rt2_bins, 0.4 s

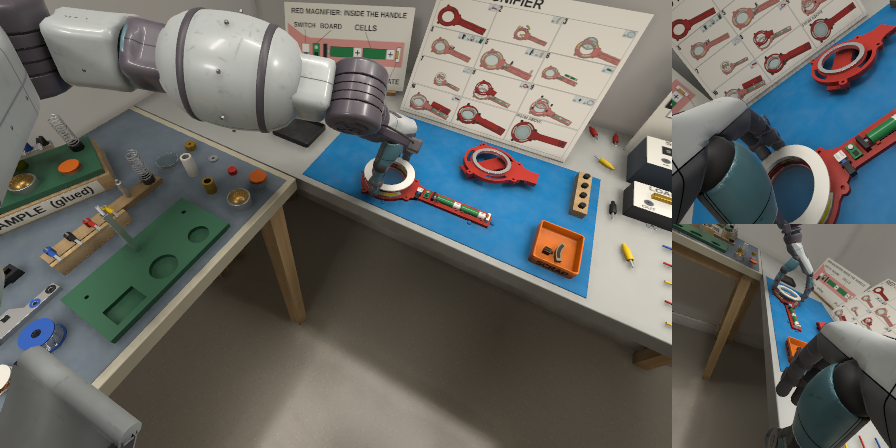R 541 -378 68, 1 19 -98, 39 90 18, 38, tips 21 29 153, 30 87 155, 6 87 154. L 692 156 37, 2 0 -100, -99 13 -2, 102, tips 21 2 153, 30 -122 154, 5 -121 154. Base. Camera 208 34 500, 53 27 -80, 46 -89 0

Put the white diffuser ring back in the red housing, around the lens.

0 128 128 128 128 128 128 174 128 128 128 128 128 128 128 128 128 128 128 122 130 127 126 67 128 128 128 128 128 128 128 128 128 128 128 128
